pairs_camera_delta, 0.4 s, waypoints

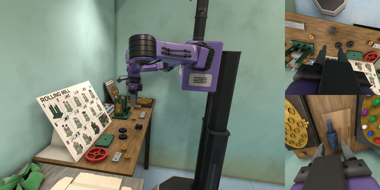R -110 -34 1556, -4 97 25, -99 -8 13, 56. L -50 47 953, -5 96 26, -16 25 -96, 40. Base. Camera 452, 4 -97 -25

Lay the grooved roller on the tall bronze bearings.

R: position x=+0 y=+0 z=+0 rotation rx=+0.0 ry=+0.5 rz=-0.1 | L: position x=+11 y=+16 z=-23 rotation rx=-1.0 ry=-0.5 rz=-0.3 | base forward=+0 left=+0 turn_left=+0.0
